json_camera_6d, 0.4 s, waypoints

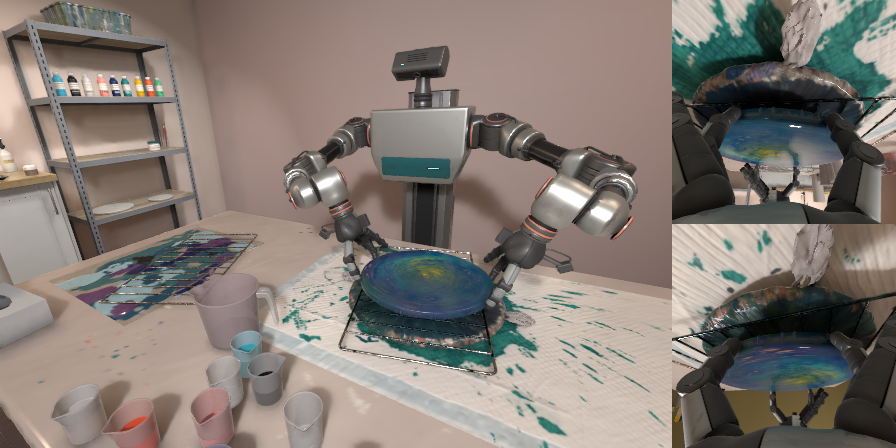R 80 110 847, 41 90 13, 44 -32 84, 105, tips 0 -61 143, 23 104 128, 0 61 145, -23 104 128. L 346 141 720, -34 81 48, -44 32 -84, 101, tips 0 60 145, 23 -104 128, 0 -59 147, -23 -103 128. Base. Camera 466, -4 -94 -33
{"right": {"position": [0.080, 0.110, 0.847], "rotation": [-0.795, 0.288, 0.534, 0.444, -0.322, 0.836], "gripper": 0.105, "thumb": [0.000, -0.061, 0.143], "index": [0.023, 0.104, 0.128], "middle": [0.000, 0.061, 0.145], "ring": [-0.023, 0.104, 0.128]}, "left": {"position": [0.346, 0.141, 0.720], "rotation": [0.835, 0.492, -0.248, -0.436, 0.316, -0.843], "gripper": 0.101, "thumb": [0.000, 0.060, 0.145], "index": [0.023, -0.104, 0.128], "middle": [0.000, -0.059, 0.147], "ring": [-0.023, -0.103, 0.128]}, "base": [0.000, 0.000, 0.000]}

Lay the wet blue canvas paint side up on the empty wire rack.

{"right": {"position": [0.083, 0.050, 0.824], "rotation": [-0.788, 0.293, 0.542, 0.455, -0.316, 0.832], "gripper": 0.087, "thumb": [0.000, -0.051, 0.144], "index": [0.023, 0.103, 0.128], "middle": [0.000, 0.049, 0.147], "ring": [-0.023, 0.103, 0.128]}, "left": {"position": [0.338, 0.081, 0.702], "rotation": [0.827, 0.501, -0.254, -0.450, 0.320, -0.834], "gripper": 0.089, "thumb": [0.000, 0.055, 0.144], "index": [0.023, -0.104, 0.128], "middle": [0.000, -0.053, 0.146], "ring": [-0.023, -0.103, 0.129]}, "base": [0.000, 0.000, 0.000]}
